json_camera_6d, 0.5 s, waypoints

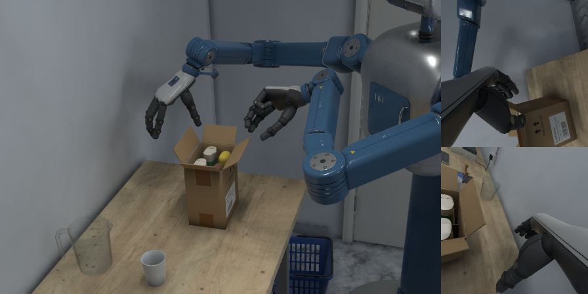R -153 -67 2068, 6 87 48, -89 26 -37, 136, tips 21 -15 175, 30 148 177, 6 149 178, -18 150 173, -40 147 146. L 125 -56 1975, -68 73 -5, 49 40 -78, 62, tips 22 -25 176, 33 -108 178, 9 -108 178, -14 -57 93, -30 -55 84. Camera 1165, -5 -87 -48
{"right": {"position": [-0.153, -0.067, 2.068], "rotation": [0.446, 0.411, -0.795, -0.893, 0.260, -0.366], "gripper": 0.136, "thumb": [0.021, -0.015, 0.175], "index": [0.030, 0.148, 0.177], "middle": [0.006, 0.149, 0.178], "ring": [-0.018, 0.150, 0.173], "little": [-0.040, 0.147, 0.146]}, "left": {"position": [0.125, -0.056, 1.975], "rotation": [0.546, 0.553, 0.629, 0.487, 0.401, -0.776], "gripper": 0.062, "thumb": [0.022, -0.025, 0.176], "index": [0.033, -0.108, 0.178], "middle": [0.009, -0.108, 0.178], "ring": [-0.014, -0.057, 0.093], "little": [-0.030, -0.055, 0.084]}}

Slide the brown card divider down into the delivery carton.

{"right": {"position": [-0.153, -0.067, 2.067], "rotation": [0.446, 0.412, -0.795, -0.893, 0.259, -0.367], "gripper": 0.136, "thumb": [0.021, -0.015, 0.175], "index": [0.030, 0.148, 0.177], "middle": [0.006, 0.149, 0.178], "ring": [-0.018, 0.150, 0.173], "little": [-0.040, 0.147, 0.146]}, "left": {"position": [0.158, -0.095, 1.953], "rotation": [0.756, 0.352, 0.552, 0.399, 0.421, -0.814], "gripper": 0.062, "thumb": [0.021, -0.025, 0.176], "index": [0.033, -0.107, 0.178], "middle": [0.009, -0.108, 0.178], "ring": [-0.014, -0.058, 0.093], "little": [-0.030, -0.056, 0.084]}}
